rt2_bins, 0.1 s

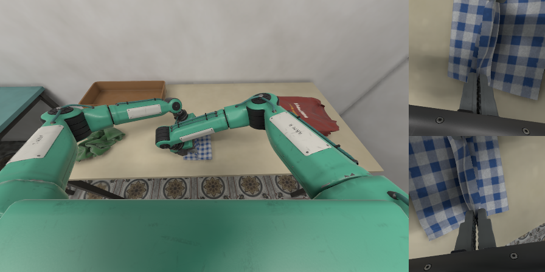R 470 55 861, 17 -50 -85, -1 -86 50, 5. L 581 52 859, -17 -48 -86, 1 87 -49, 3. Base. Head 0 55. Camera 129 2 1486, 57 0 -82, 0 -100 0

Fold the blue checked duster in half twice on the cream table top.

0 128 130 128 128 128 128 243 128 131 128 126 128 128 246 128 128 128 128 128
